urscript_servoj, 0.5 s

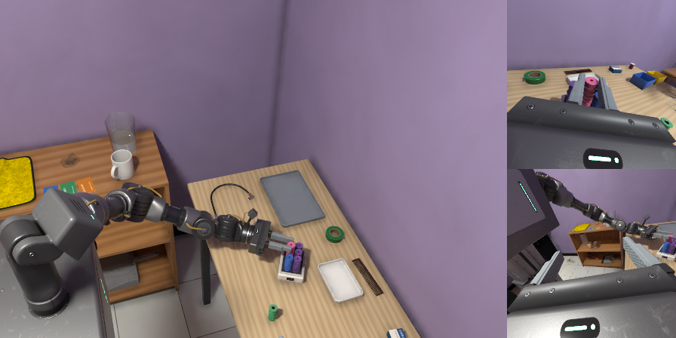R joints 51 46 -47 107 -53 47 -127, 428 -111 1139, -34 94 -8, 94 34 -2, 110. L joints 32 44 -58 72 12 19 -124, 686 308 924, 83 -55 -4, -55 -84 0, 24. Torso joints 809. Camera 202 -546 2156, 27 68 -68, 94 -33 5
servoj([0.8838, 0.7950, -0.8224, 1.8695, -0.9163, 0.8138, -2.2134]) # right
rq_move(0) # right
servoj([0.5671, 0.7657, -1.0199, 1.2560, 0.2107, 0.3398, -2.1650]) # left
rq_move(200) # left
set_torso([0.809])

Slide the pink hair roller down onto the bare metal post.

servoj([0.8832, 0.7956, -0.8219, 1.8704, -0.9160, 0.8140, -2.2131]) # right
servoj([0.5590, 0.7433, -1.0223, 1.2125, 0.2206, 0.3692, -2.1718]) # left
rq_move(255) # left
